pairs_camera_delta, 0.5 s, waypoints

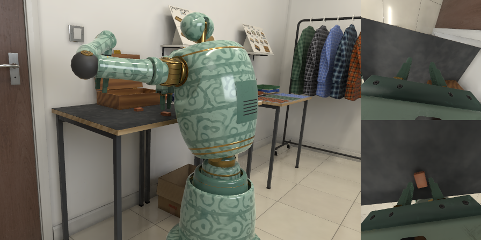R -74 -65 1415, -4 97 23, 59 -16 79, 40. L -357 -144 1265, -19 92 35, -73 -37 58, 45. Base. Camera 1094, 4 -97 -22

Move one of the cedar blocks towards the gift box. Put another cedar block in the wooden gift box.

R: position x=-1 y=+21 z=+4 rotation rx=-0.3 ry=-0.2 rz=-0.3 | base forward=+0 left=+0 turn_left=+0.0
